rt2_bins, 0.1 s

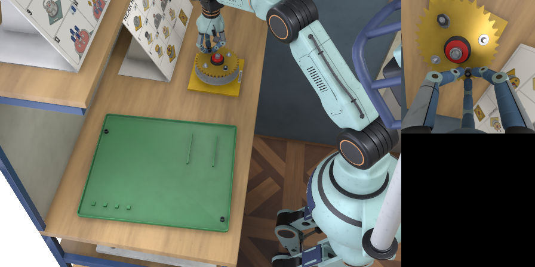R 460 -417 100, 1 1 -100, 99 -15 0, 16, tips 0 -17 147, 14 8 147, -14 8 147. Base. Camera 290 795 1255, 9 -59 -81, -98 -17 1

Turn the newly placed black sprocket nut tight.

0 128 128 128 128 128 170 225 128 128 128 128 128 128 128 128 128 128 128 128
